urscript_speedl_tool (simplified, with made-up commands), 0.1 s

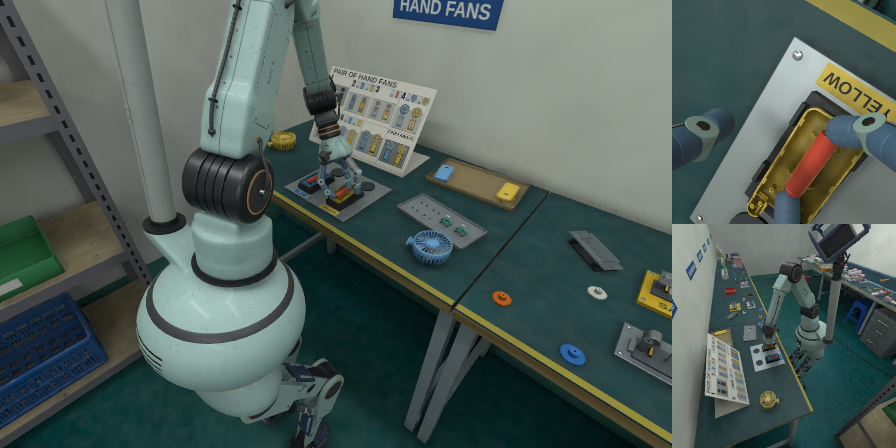R 27 516 793, 27 90 -34, -66 43 62, 63, tips 0 -42 147, 31 20 146, -33 22 145. Base. Camera 572, 0 63 78, 100 0 0

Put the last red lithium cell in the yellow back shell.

speedl(in_tool([0.000, 0.000, 0.000, 0.00, 0.00, 0.00]), a=5)
rq_move(134)
set_thumb([0.000, 0.000, 0.000])
set_index([0.011, -0.001, 0.004])
set_middle([-0.013, -0.002, 0.007])
set_base([0.000, 0.000, 0.00])
